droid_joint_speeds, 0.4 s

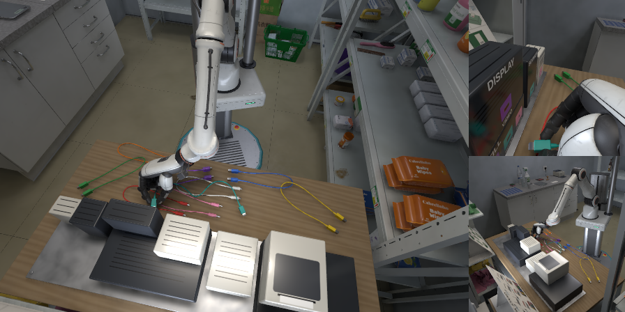R joints 19 31 111 -86 53 153, 590 -352 45, 40 -25 -88, -48 -87 3, 0, tips 14 57 175, 23 88 177, 9 64 89, -14 61 79, -32 60 72. Torso joints 507. Base. Camera 963 -202 810, -54 18 -82, 23 97 5

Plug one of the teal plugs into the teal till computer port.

[-0.06, 0.24, -0.47, 0.37, 0.38, -0.10, 1.00, 0.000, 0.000, 0.000, 0.000, 0.000, 0.000, 0.000, 0.000, 0.000, 0.000, 0.000, 0.000, 0.000, 0.000, 0.000, 0.000, 0.000, 0.000, 0.000]
